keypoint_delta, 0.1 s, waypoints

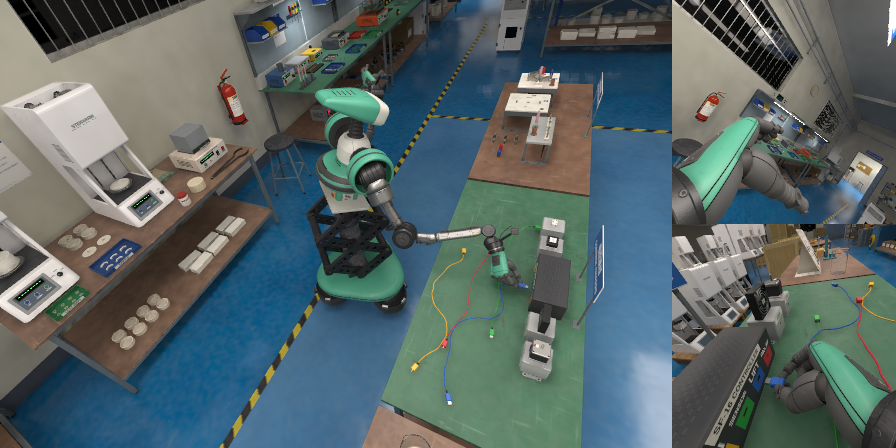R 496 1136 753, 62 69 -37, -54 4 -84, 0, tips 15 38 123, 16 61 125, 7 45 62, -10 43 56, -22 42 51. L 99 705 1945, 49 7 87, 79 39 -47, 96, tips 15 12 123, 21 -106 124, 4 -106 125, -13 -107 122, -28 -104 102. Base. Camera 1170, -12 68 72, 98 18 0

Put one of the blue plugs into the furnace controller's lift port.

R508495500495498489500497497t506538478i509459475m500500500r500500500l501499501 L500500500 B500501500
